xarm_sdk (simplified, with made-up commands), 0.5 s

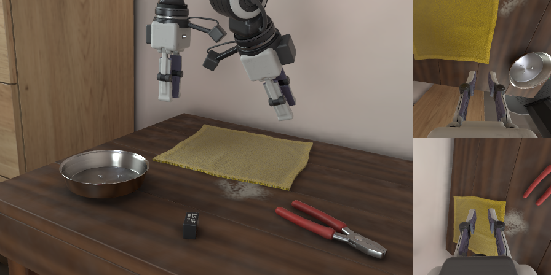R 802 -8 154, 54 19 -82, -45 -76 -47, 26. L 626 145 144, 0 0 -100, -59 -81 0, 26. Camera 475 -658 328, 26 91 -32, 96 -26 5
right.set_servo_cartesian([802.3, -8.2, 153.6, -150.1, -18.8, -40.9])
right.set_gripper_position(229)
left.set_servo_cartesian([626.4, 145.2, 143.5, -179.8, 0.1, -36.3])
left.set_gripper_position(231)

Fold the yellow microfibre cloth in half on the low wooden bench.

right.set_servo_cartesian([810.3, -1.4, 150.4, -146.5, -19.5, -44.7])
left.set_servo_cartesian([624.6, 140.8, 139.1, -179.8, 0.0, -38.3])
